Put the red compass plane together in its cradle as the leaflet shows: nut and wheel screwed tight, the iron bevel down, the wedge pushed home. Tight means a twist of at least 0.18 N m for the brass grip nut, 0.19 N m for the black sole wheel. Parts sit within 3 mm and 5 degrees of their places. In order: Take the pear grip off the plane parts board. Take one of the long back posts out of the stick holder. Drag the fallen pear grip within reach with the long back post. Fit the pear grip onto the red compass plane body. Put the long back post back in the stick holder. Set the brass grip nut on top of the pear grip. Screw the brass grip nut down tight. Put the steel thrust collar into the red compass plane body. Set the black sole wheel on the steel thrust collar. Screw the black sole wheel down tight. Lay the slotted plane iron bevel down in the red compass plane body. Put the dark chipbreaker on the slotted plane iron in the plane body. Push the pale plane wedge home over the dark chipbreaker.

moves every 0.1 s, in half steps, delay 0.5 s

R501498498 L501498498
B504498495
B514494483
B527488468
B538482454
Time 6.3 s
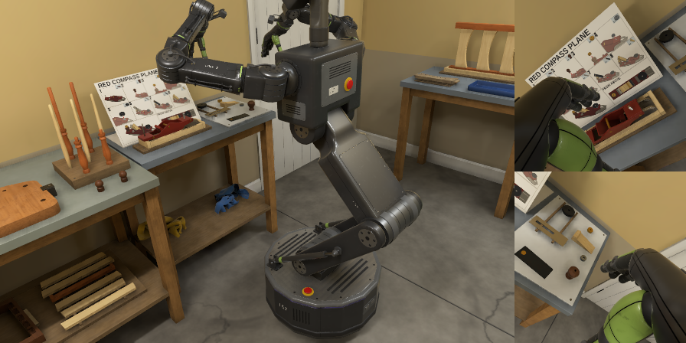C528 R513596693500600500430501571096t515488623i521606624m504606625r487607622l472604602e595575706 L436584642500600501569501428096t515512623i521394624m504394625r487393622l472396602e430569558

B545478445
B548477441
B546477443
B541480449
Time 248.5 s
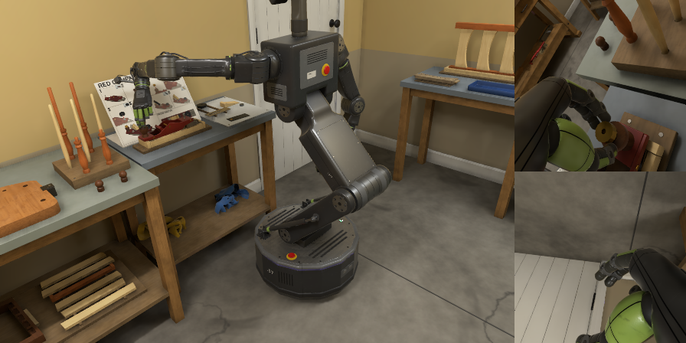C528 R577753732489496599480598502070t515505624i524589625m506590626r490540566l478539560e606660694 L371643633500600500492500600023t515473624i523434626m506434625r490460566l478461560e416580602

L501496498500594500500t501492497i500505499m500507497r500500497l501500497
L501496498500596500500t501488496i499506499m500508497
L500498500501596498500t500488496r500500497l501499497
L499496502501596498500t500487497i499505499r500500497l501499497
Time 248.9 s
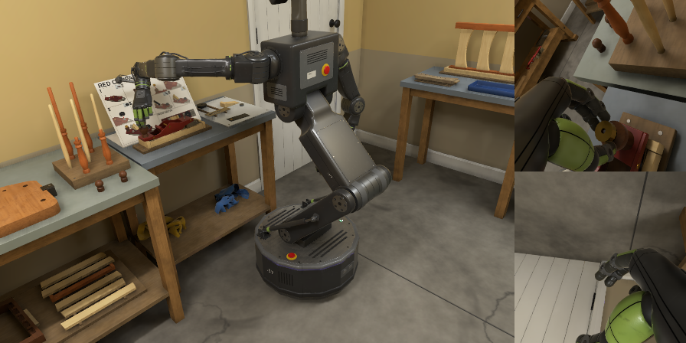C528 R577753732489496599480598502070t515505624i524589625m506590626r490540566l478539560e606660694 L371643633500600500500500600021t515470624i524432625m506436625r490460566l478461560e416580601

L500496503500596500500t499490497i500504499
L500496503500596500500t499492498i500503499m500505498r500500497l500500498
L500496503501596498500r500500497l500500498
L500496503501596498500l500500498
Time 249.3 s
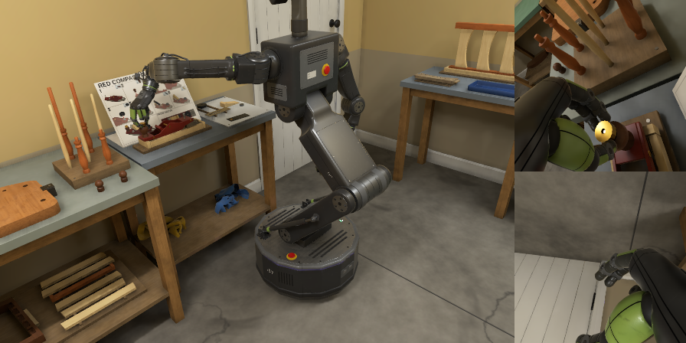C528 R577753732489496599479598502070t515505624i524589625m506590626r490540566l478539560e606660694 L371643632500600500564500577019t516469624i524434625m506437625r490460563l479461557e418579587

L500496503501592498500m500506498r500499498l500499498
L502496504501588498500t500490497i499505499m500507497
L502496504501584498500t500488497i499506499m500508497r499499498l500499499
L502496504501578498500r499499499l500499499
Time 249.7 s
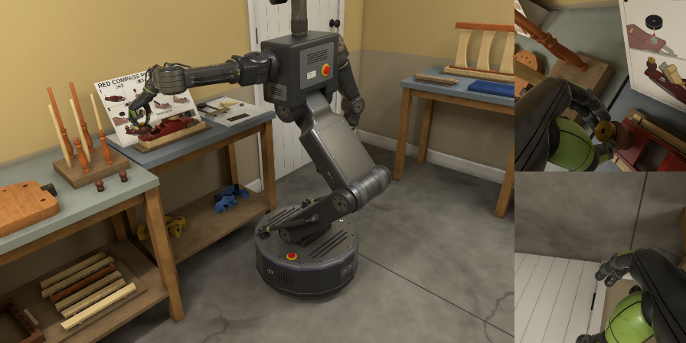C528 R577753732489496599479598502070t515505624i524589625m506590626r490540566l478539560e606660694 L371642632500600499599500515019t516469624i524434625m506437625r490460560l479460554e425583569

L502496504501576498500
L502496504501576498500t501488496r500498499
L502496504501574498500
L503494502501578498500
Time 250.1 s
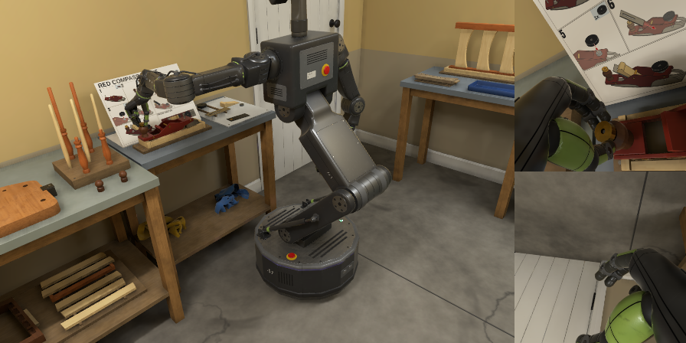C528 R577753732489496599480598502070t515505624i524589625m506590626r490540566l478539560e606660694 L370642632500600499586499449019t515469624i524434625m506436625r490459558l479459552e433587558

L503494502501584498500e468482551
L502494504503574500500
L502494504502542501500
hold
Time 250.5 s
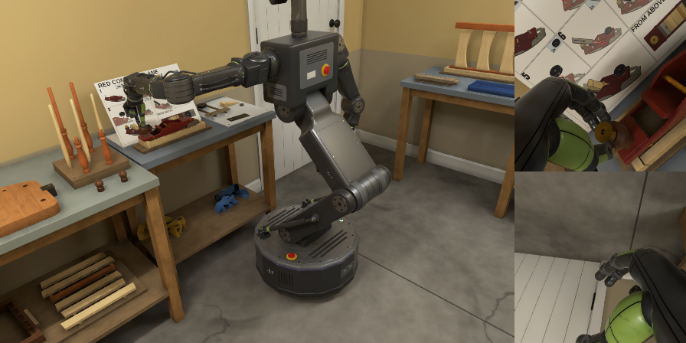C528 R577753732489496599479598502070t515505624i524589625m506590626r490540566l478539560e606660694 L370642632500600499546499411018t515469624i523435625m506437625r490458556l478458551e433587558

hold
hold
L502498501500500500500
hold
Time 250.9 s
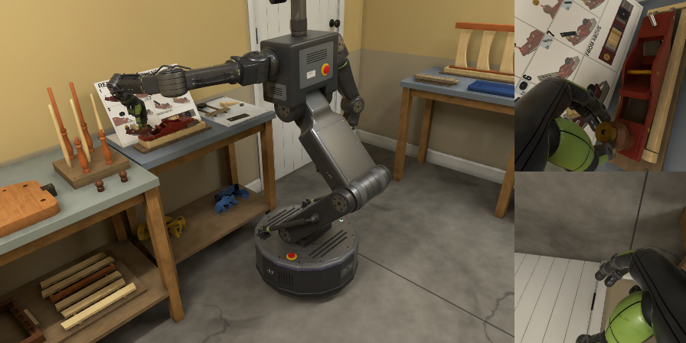C528 R577753732489496599480598502070t515505624i524589625m506590626r490540566l478539560e605659694 L369642632500600500493500400018t515470624i523435625m506437625r490457556l478458551e426584567

hold
hold
L503494502t501490497i500503499m500505498
L504494501498492499500t500497500i500501500m500501500
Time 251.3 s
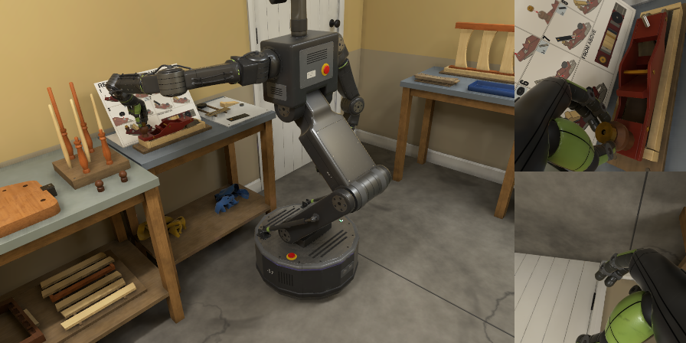C528 R577753732489496599479598502070t515505624i524589625m506590626r490540566l478539560e605659694 L369642632499600500491500400018t515470624i523435625m506438625r490457556l478458551e426584568

L504496501498462499500t500501500i500499500m500499500
L506496502497430500500t500503500i500496500m500497500
L504496501499418502500t501505500i500494500m500494500
L502498501500420503500t501506499m500493499r500500503l500501504
L500498503500424503500t500504500i500498500m500494499r500501504l500501503
L501498506499424502500m500497500r500502507l501502506
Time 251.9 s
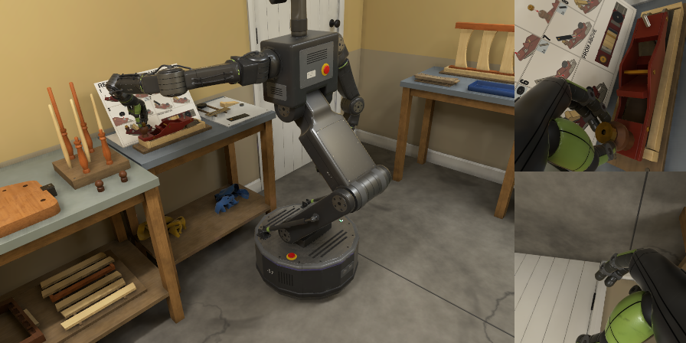C528 R577753732489496599480598502070t515505624i524589625m506590626r490540566l478539560e605659694 L369642632500600500493500400019t515470624i524435625m506437625r490457556l478458551e426584568

L501500506499424502500
L500500503499422502500m500501500r500500503l500500503
L500498503499418502500m500501500r500500502l500500502
L500498503500412503500r500500502l500500502
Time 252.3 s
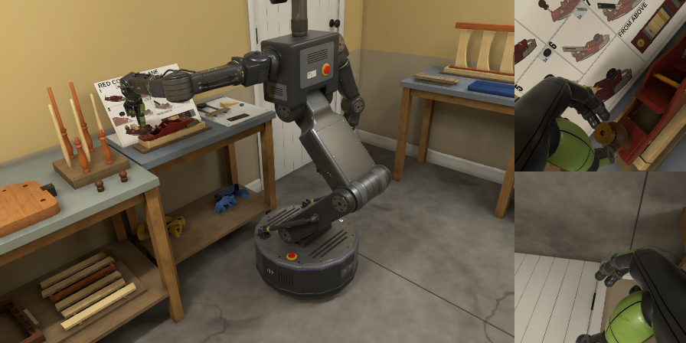C528 R577753732489496599479598502070t515505624i524589625m506590626r490540566l478539560e605659694 L370642632500600499546499411030t515475624i524429625m506431625r490457557l478459552e432587558

L500500503499406502500r500501503
Re500500500 L500500503499402502500r500501501e458476566
L500500503499402502500r500501501
L499496502499402502500
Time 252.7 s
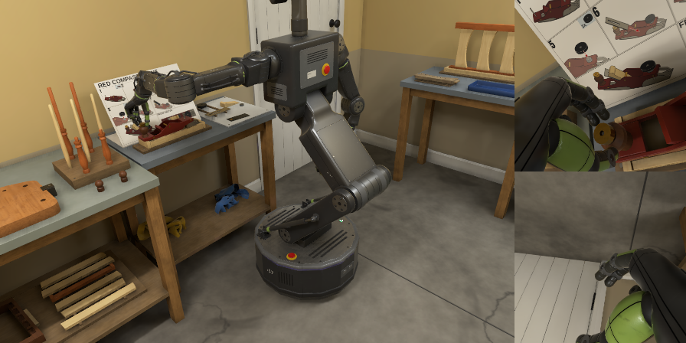C528 R577753732489496599479598502070t515505624i524589625m506590626r490540566l478539560e605659694 L371642632500600499587499450033t515477624i524429625m506428625r490459563l479461557e433587557

L502500501498402499500
L502500504498400499500
L502502504498400499500e474490592
L503500502498402499500
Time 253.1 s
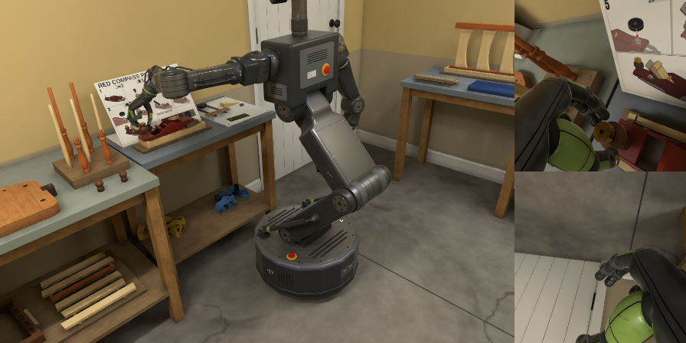C528 R577753732489496599479598502070t515505624i524589625m506590626r490540566l478539560e605659694 L371642633500600500599500516033t515477624i524429625m506429625r490459566l479461559e426584567

L502496501497402500500
L503500502497418500500e491508565
L502500504500456500500
L502498501
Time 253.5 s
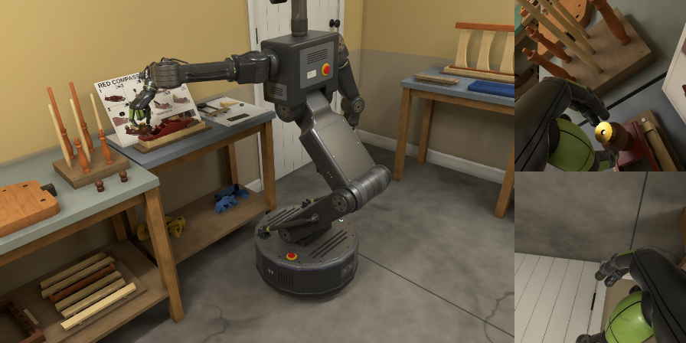C528 R577753732489496599479598502070t515505624i524589625m506590626r490540566l478539560e605659694 L371642633499600501562500578033t515477624i524429625m506429625r490460566l479461559e419582584

hold
hold
Lt500495500i500504500m500505500
L501498498500502500500
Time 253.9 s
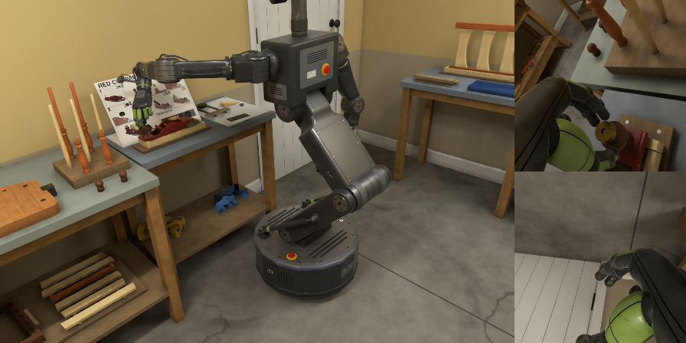C528 R577753732489496599480598501070t515505624i524589625m506590626r490540566l478539560e605659694 L371643633500600499493501600033t515477624i524429625m506429625r490460566l479461559e416582602

Lt500495500i500504500m500505500
L502498501500502500500t500496500i500504500m500505500
L502498501t500496500i500504500m500505500
L502498501500502500500t500496500i500499500m500505500
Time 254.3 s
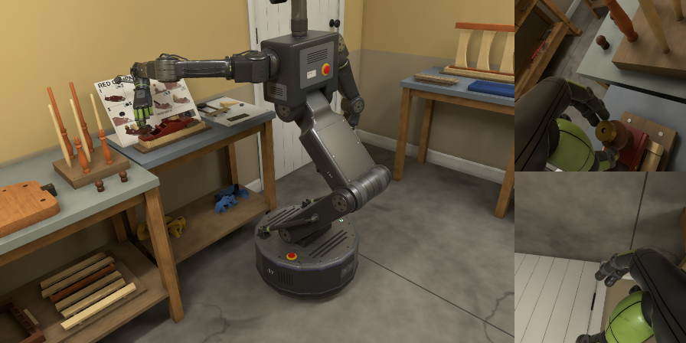C528 R577753732489496599479598502070t515505624i524589625m506590626r490540566l478539560e605659694 L371643633500600500491500600033t515477624i524429625m506429625r490460566l479461559e416582602

L502498501500502500500t500499500i500501500m500501500
L502498501500510500500t500494498i499503499m500502498r500500499l500500499
L500498500500542500500t501489497i499507499m500504498r500500497l500500497
L500496500500576500500t500490497l501500497e508486447
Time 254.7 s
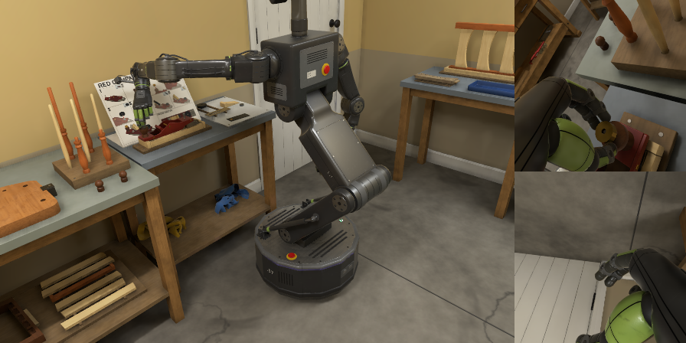C528 R577753732489496599479598502070t515505624i524589625m506590626r490540566l478539560e605659694 L371643633500600500493500600022t515471624i524434625m506436625r490460566l479461559e416582601

L500496500500592500500m500505499r500500497
L500496500500596500500i499506498r500500497l501499498
L502496501501596498500t501489497i499507498m500505498l501500498
L500496503501596498500t501487497m499506498r500500497l500500498
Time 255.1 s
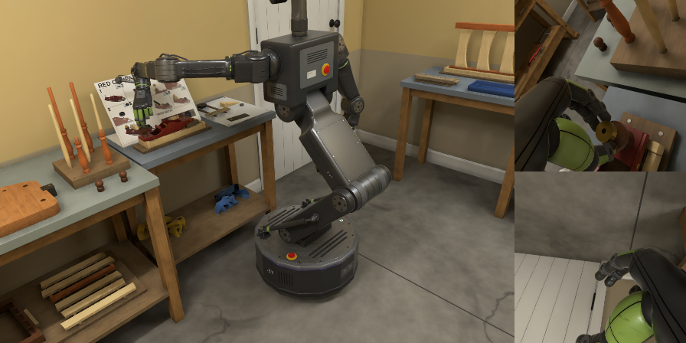C528 R577753732489496599479598502070t515505624i524589625m506590626r490540566l478539560e605659694 L371643633500600500496500600020t515471625i524434625m506437626r490460566l479461559e416582600

L500494503501598498500t501487496i499508498m499506497r500500497l500500498
L500494503500598500500l500500498
L502496504500596500500m500506497r500499497l500499498
L502496504501596498500l500499498
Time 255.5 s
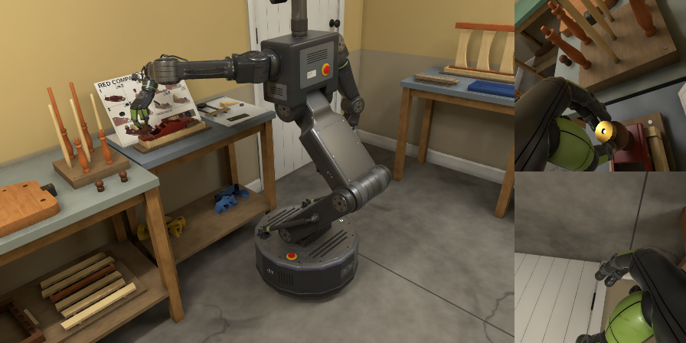C528 R577753732489496599479598502070t515505624i524589625m506590626r490540566l478539560e605659694 L371643632500600500557500582019t515470624i524435626m506438625r490460562l479460556e418580587

L502494504501592498500
L502494504501586498500
L502494504502582497500r499499499l500499499
L502494504502578497500
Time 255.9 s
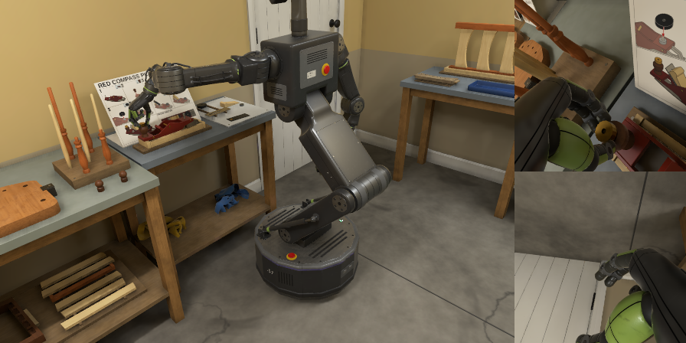C528 R577753732489496599479598502070t515505624i524589625m506590626r490540566l478539560e605659694 L370643632500600499597500523018t515469624i524434626m506438625r490460559l479460553e425584569

L502496504501576498500
L502496504501574498500r500498500
L502494504502574497500
L502494504502578497500
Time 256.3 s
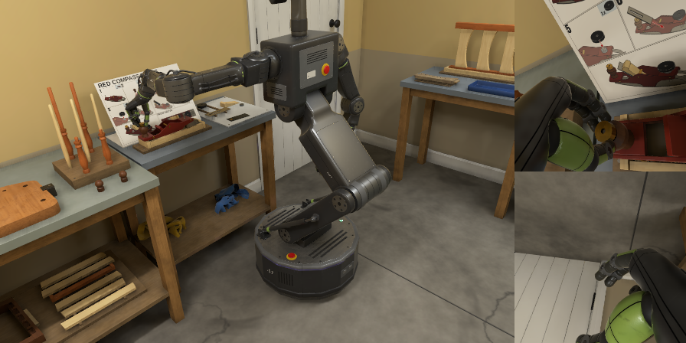C528 R577753732489496599479598502070t515505624i524589625m506590626r490540566l478539560e605659694 L370642632500600499590500456018t515469624i524434626m506437625r490459557l479459552e433587558

Re501500498 L503494502501586498500e463480552
L503494502501576498500
L503492502500542500500
hold
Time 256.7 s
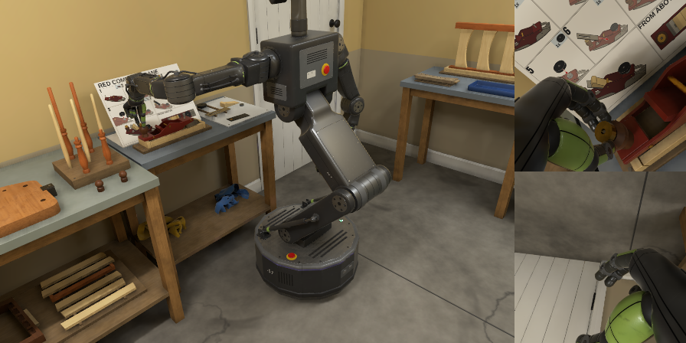C528 R577753732489496599479598502070t515505624i524589625m506590626r490540566l478539560e605659694 L370642632499600499552500414018t515469624i524435626m506438625r490458556l478458551e433587557

hold
L503496500500500500500
hold
hold
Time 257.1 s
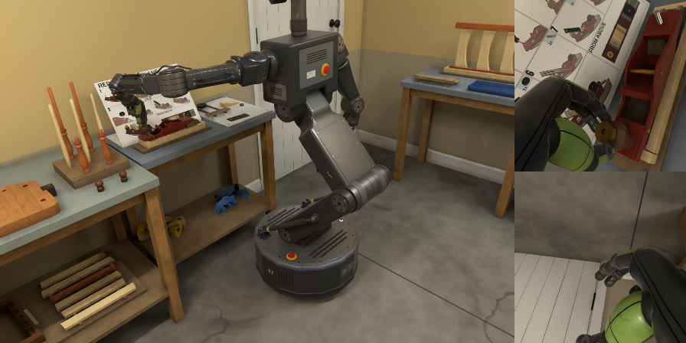C528 R577753732489496599480598502070t515505624i524589625m506590626r490540566l478539560e605659694 L369642632500600500496500400018t515469624i524435626m506438625r490457556l478458551e426584567

hold
Lr500500499
L504494501t500494499i499504499m500502499
L504494501498492499500t500501500i500499500m500499500r500500501
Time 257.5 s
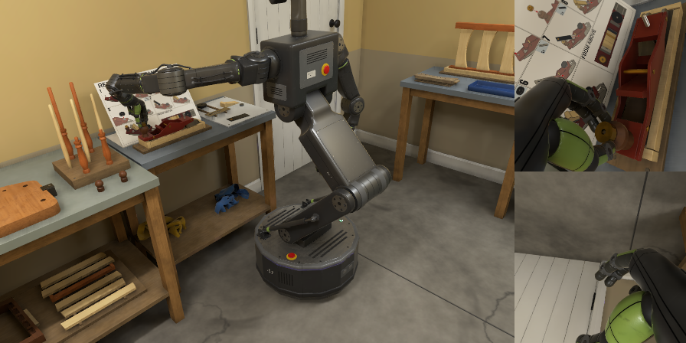C528 R577753732489496599480598502070t515505624i524589625m506590626r490540566l478539560e605659694 L369643632499600501491501400018t515470624i524435625m506438625r490457556l478458551e426584568

L504494501498462499500t500502500i500497500m500498500r500500501
L504496501497430500500t501504500i500495500m500496500
L504498501497420500500t501505500i500495500m500493500r500501502l500501502
L502498501499420502500m500492500l500501503
L500500503499422502500m501495500r500503504l501503504
L500500503499424502500m501498500r500503504l501502505
